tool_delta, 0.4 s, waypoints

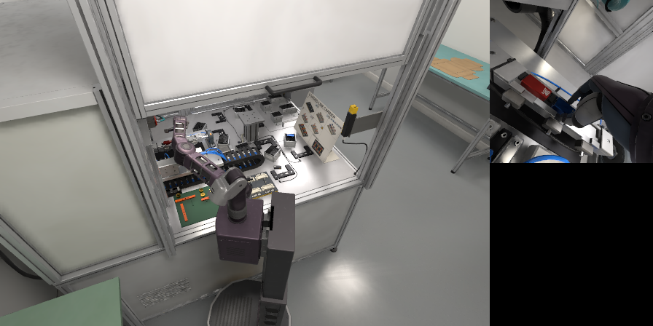R -386 999 1256, -2 100 -1, -37 0 93, 11, tips 12 23 105, 12 57 106, 5 36 63, -8 34 55, -18 33 50. Base. Camera 1252, 0 69 72, 100 0 0

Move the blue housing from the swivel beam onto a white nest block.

R500500500500500500493t500505499i500496499m500500500l501500499 B500500500
